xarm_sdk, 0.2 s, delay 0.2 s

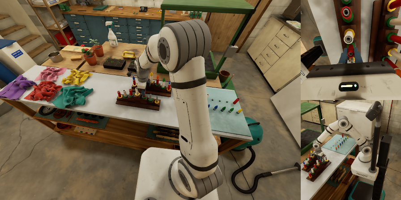R 513 264 127, -1 0 -100, 100 -7 -1, 19. Base. Camera -1 159 707, 61 7 -79, 11 -99 0
arm.set_servo_cartesian([512.9, 264.5, 127.4, -179.7, -0.1, 85.8])
arm.set_gripper_position(146)
base.move(0.0, 0.0, 0.0)

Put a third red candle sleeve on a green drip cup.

arm.set_servo_cartesian([513.0, 263.2, 123.5, -179.8, -0.2, 85.8])
arm.set_gripper_position(261)
base.move(0.1, 0.0, 0.0)
